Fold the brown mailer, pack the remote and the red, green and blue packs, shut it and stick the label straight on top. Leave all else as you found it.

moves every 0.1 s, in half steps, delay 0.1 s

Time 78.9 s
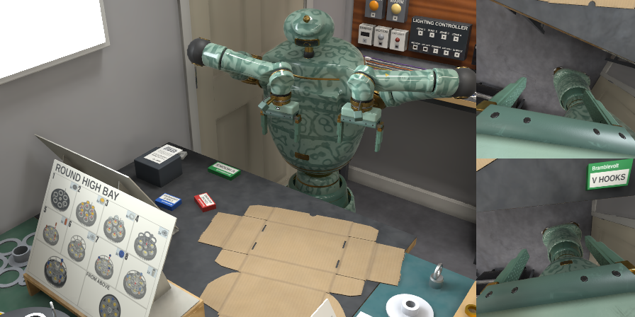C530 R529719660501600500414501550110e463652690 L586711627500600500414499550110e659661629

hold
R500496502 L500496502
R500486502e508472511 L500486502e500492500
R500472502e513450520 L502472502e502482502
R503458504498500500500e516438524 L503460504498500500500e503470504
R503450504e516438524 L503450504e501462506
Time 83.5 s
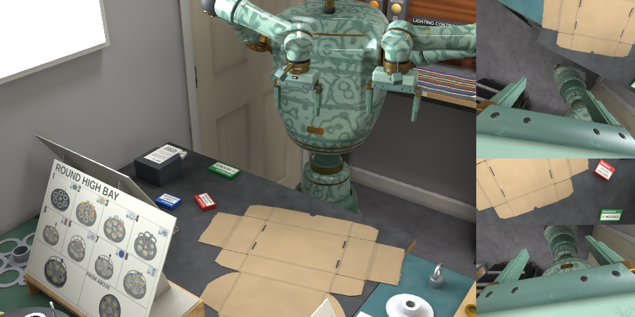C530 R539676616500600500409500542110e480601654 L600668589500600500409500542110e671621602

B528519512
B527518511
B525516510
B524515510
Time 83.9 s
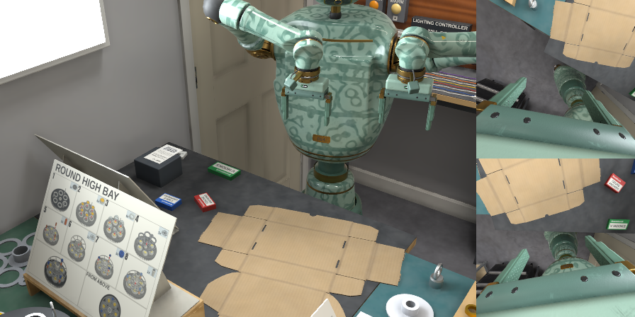C530 R543676602500600500408500539110e484601637 L605668577500600501408500539110e676621592

B522513509
B519512507
B516510506
B513509506
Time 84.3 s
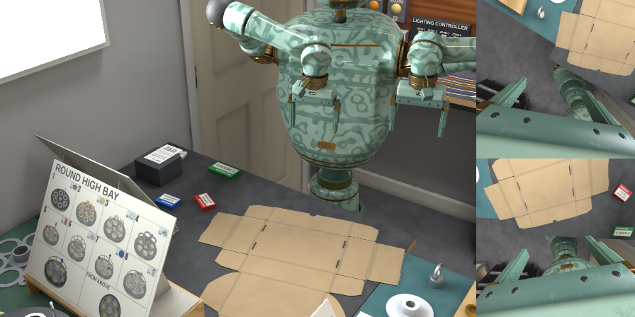C530 R548676589500600500407500536110e486601624 L610668566500600501407500536110e680621584

B510507505
B507504503
B504502501
hold
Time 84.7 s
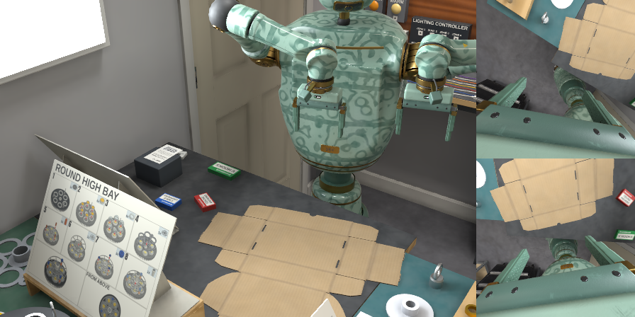C530 R550676584500600500406500535110e488601618 L612668561500600501406499535110e682621580

hold
hold
hold
hold
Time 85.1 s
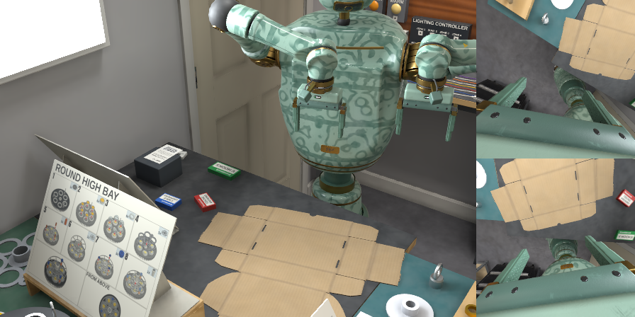C530 R550676583500600500406500535110e488601617 L612668561500600500406500535110e682621579

R467526485496500501500 L484532476496500501500
R434550470494500503500 L468566452492500503500
R417566461494500503500 L458584438492500503500
R417564461492500503460 L457582436492500503460
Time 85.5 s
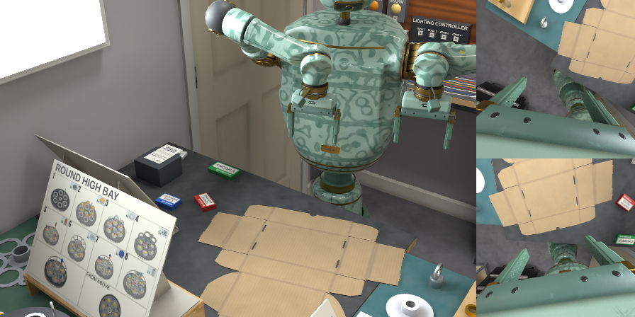C530 R544681581500600498406500535110e484605617 L609675557499600498406500535110e680623576

R419564464490500504460 L460582440490500504460
R419562464490500504460 L462582441488500504460
R419562462492500503460 L462582439491500506460
R419564462492500503460 L460582438491500506460
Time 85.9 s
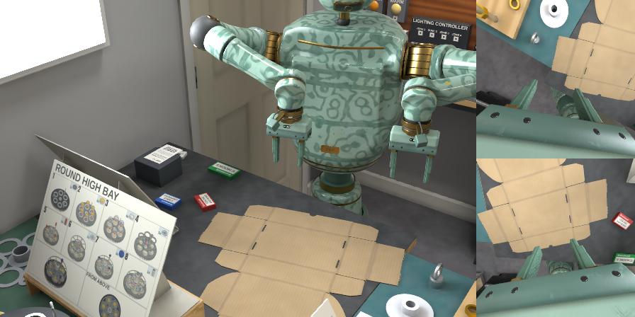C530 R527694572498600493406501535053e473615618 L601692543498600493406500535070e671630568

R419564462492500503470 L459582436490500504460
R419562462491500506500 L460580438488500504500
R419562462491500506500 L460580438489500506500
R419562462490500504500 L458578438489500506500
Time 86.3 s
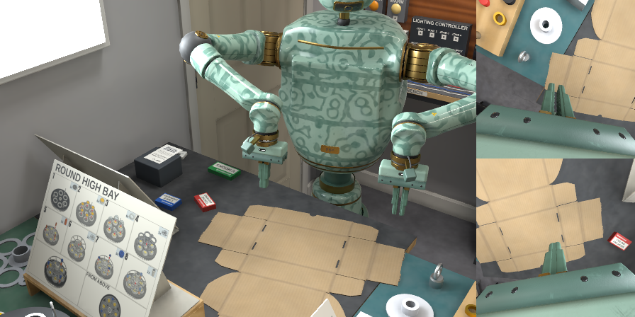C530 R510708564496599488406500535000e466626620 L593709530496599487406500535000e662638561

R417560461492500503500 L457578434488500504500
R417560461492500503500 L455574430488500504500
R417560461490500504500 L455572430489500506500
R417558461490500504500 L459568434489500506500e438544490
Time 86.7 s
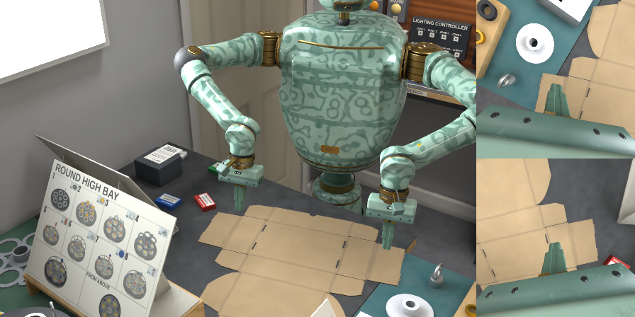C530 R493721556493598483406500535000e461637621 L584725516493598481406500535000e650649557

R419556460490500504500 L473544458e457528495
R423554464490500504500 L489518483
R450534478 L498502498
R482512491
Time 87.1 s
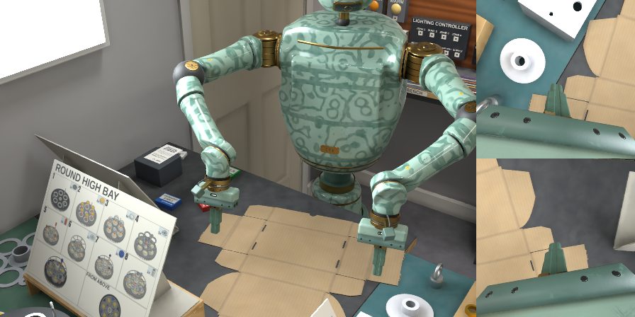C530 R476733548492597478406500535000e459648622 L578735507491597476406500535000e641655555

R499500496
hold
hold
hold
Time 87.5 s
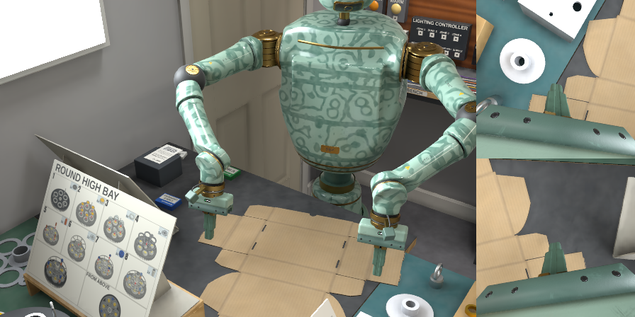C530 R474735546491597476406500535000e460650622 L578735507491597476406500535000e641655555

hold
hold
R502496500
hold
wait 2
